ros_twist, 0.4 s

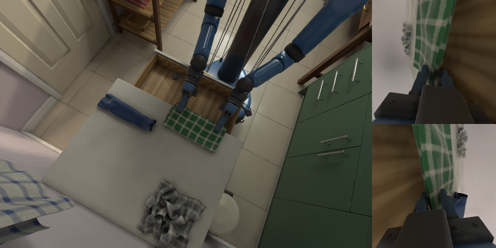R 553 -153 773, 90 7 -42, 42 2 91, 32. L 558 40 773, 90 -10 -41, -41 3 -91, 31. Base. Camera 845 -55 1521, -30 -6 -95, -43 90 8

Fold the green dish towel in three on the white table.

right_twist: {linear: {x: 0.002, y: 0.000, z: -0.023}, angular: {x: 0.00, y: 0.00, z: 0.01}}
right_gripper: {position: 0.054}
left_twist: {linear: {x: 0.001, y: -0.001, z: -0.023}, angular: {x: 0.00, y: 0.00, z: 0.00}}
left_gripper: {position: 0.061}
cmd_vel: {linear: {x: 0.000, y: 0.000}, angular: {z: 0.000}}
